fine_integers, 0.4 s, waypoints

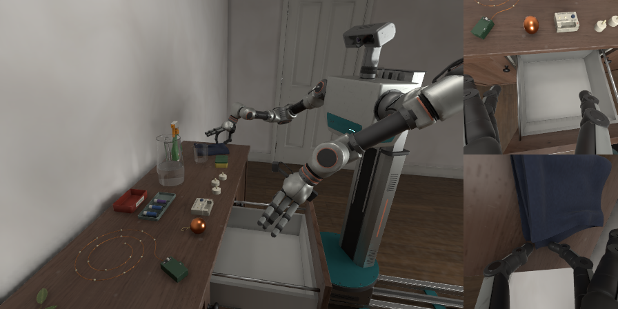R 621 -471 828, 49 5 -87, 86 9 50, 24, tips 0 -22 145, 23 103 129, 0 20 147, -23 102 129. L 614 406 916, 49 -30 -82, -52 -85 0, 126, tips 0 76 145, 23 -103 129, 0 -74 147, -23 -102 129. Base. Camera 873 1002 1343, -20 -91 -37, -98 21 2
62075,-47109,82765,18331,20393,5423,2375,0,-2164,14498,2303,10297,12866,0,1981,14667,-2303,10238,12936,61375,40618,91584,27427,-7730,8643,12610,0,7561,14486,2303,-10275,12910,0,-7438,14661,-2303,-10234,12936,0,0,0

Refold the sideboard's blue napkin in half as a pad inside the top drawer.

62044,-47029,82736,18318,20380,5430,1480,0,-1670,14500,2303,10338,12812,0,1481,14667,-2303,10247,12928,61361,40613,91595,27420,-7730,8650,12610,0,7661,14467,2303,-10274,12928,0,-7356,14605,-2303,-10225,12945,0,3,2
